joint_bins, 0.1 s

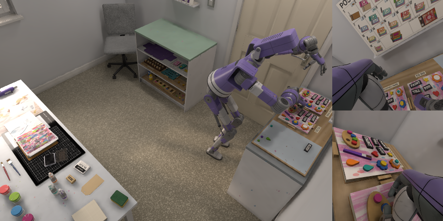R joints 99 8 -97 91 35 -65 71, 500 133 43, 0 0 -100, 90 44 0, 11, tips 17 28 105, 17 66 108, 7 44 74, -10 40 66. L joints 117 44 -46 118 71 -114 60, 476 161 399, 0 0 -100, -100 0 0, 96, tips 15 12 123, 21 -106 124, 4 -106 125, -13 -107 122. Torso joints 398. Base. Camera 321 -1618 1440, -37 59 -72, 84 54 1

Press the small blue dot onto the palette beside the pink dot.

130 130 130 134 129 123 129 31 128 128 128 128 128 128 128 128 128 128 128 128 128 128 128 129 128 128 129 255 128 128 128 128 128 128 128 128 128 128 128 128 128 128 128 128
